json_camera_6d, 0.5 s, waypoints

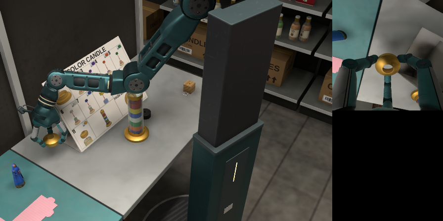R -418 103 1461, -2 77 64, 67 -47 57, 51, tips 0 -34 152, 29 17 152, -29 17 152. Base. Camera 1114, 1 -77 -64
{"arm": {"position": [-0.418, 0.103, 1.461], "rotation": [-0.739, -0.443, 0.507, 0.673, -0.467, 0.573], "gripper": 0.051, "thumb": [0.000, -0.034, 0.152], "index": [0.029, 0.017, 0.152], "middle": [-0.029, 0.017, 0.152]}, "base": [0.000, 0.000, 0.000]}

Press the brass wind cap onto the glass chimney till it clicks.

{"arm": {"position": [-0.418, 0.103, 1.445], "rotation": [-0.740, -0.442, 0.508, 0.673, -0.469, 0.572], "gripper": 0.036, "thumb": [0.000, -0.013, 0.144], "index": [0.002, 0.002, 0.139], "middle": [-0.002, 0.002, 0.139]}, "base": [0.000, 0.000, 0.000]}
